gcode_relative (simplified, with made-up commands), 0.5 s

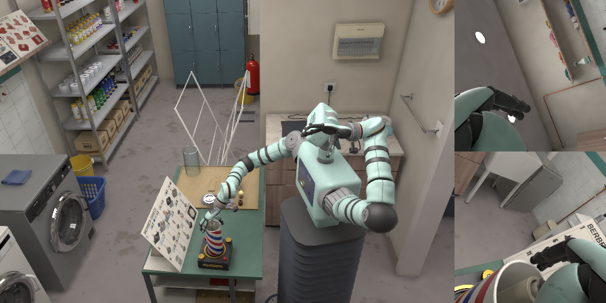R 487 -64 1088, 0 0 -100, 96 26 0, 81, tips 13 -11 103, 18 89 104, 3 90 105. L 156 257 1711, 81 54 -21, -58 69 -44, 81, tips 13 10 103, 18 -89 104, 3 -90 105. Base. Camera 548 1127 2340, -11 -81 -57, -98 17 -6

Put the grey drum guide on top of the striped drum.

T1 G91 G1 X-15.8 Y-26.1 Z57.8
T2 G91 G1 X0.4 Y0.8 Z-0.1
